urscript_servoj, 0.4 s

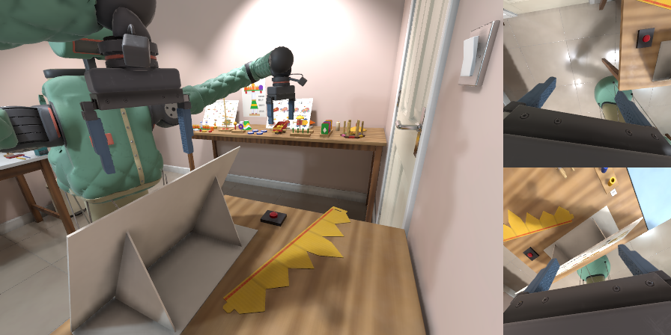R joints 107 35 -88 102 -74 98 -111, 737 -69 329, 0 0 -100, 0 -100 0, 110. L joints 12 106 0 126 110 -90 35, 512 508 288, 0 0 -100, 0 -100 0, 110. Torso joints 528. Base. Camera 1090 -181 423, -70 63 -35, 68 73 -6
servoj([1.8615, 0.6037, -1.5394, 1.7805, -1.2982, 1.7086, -1.9412]) # right
rq_move(0) # right
servoj([0.2099, 1.8562, 0.0050, 2.2071, 1.9225, -1.5755, 0.6085]) # left
rq_move(0) # left
set_torso([0.528])
set_base([0.000, 0.000, 0.0000])

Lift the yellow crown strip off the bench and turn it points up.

servoj([1.8632, 0.6040, -1.5386, 1.7834, -1.2973, 1.7091, -1.9383]) # right
servoj([0.2203, 1.8539, -0.0021, 2.2089, 1.9221, -1.5784, 0.6087]) # left
set_base([0.065, -0.027, 0.0104])
